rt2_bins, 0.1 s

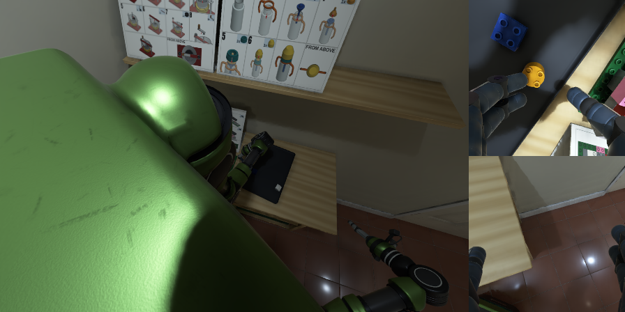R 599 -200 1054, 62 19 -76, 43 -89 13, 126, tips 0 -75 146, 12 74 147, -12 74 147. L 399 432 923, -1 2 -100, -83 55 2, 41, tips 0 30 145, 12 -28 146, -12 -29 147. Base. Head 58 59. Camera 71 58 1805, 27 43 -86, 85 -53 0

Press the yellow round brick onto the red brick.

0 128 128 128 128 128 128 0 128 128 128 128 128 128 128 128 128 128 127 128 128 128 128 171 128 128 128 128 128 128 128 128 128 128 128 128 128 128
